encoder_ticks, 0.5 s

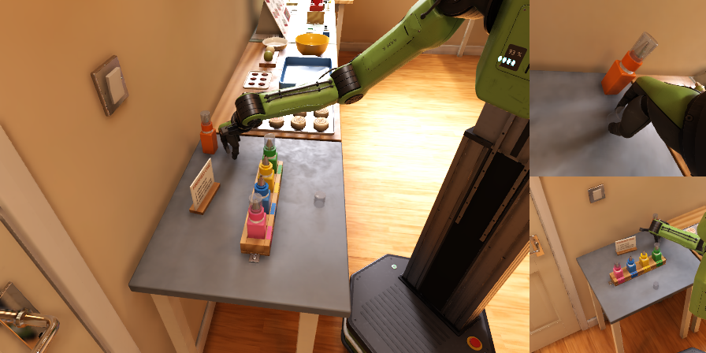R joints 12 37 76 -82 79, 457 -537 16, 0 0 -100, 8 -100 0, 12, tips 15 26 124, 15 63 125, 6 44 69, -10 40 61. Torso joints 768. Base. Camera 794 266 657, -38 -66 -65, -86 51 -2
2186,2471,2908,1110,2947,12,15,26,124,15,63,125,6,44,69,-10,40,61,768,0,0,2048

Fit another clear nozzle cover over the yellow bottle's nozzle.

2193,2474,2925,1073,2961,0,17,47,118,19,44,118,6,44,64,-10,41,57,768,0,0,2048
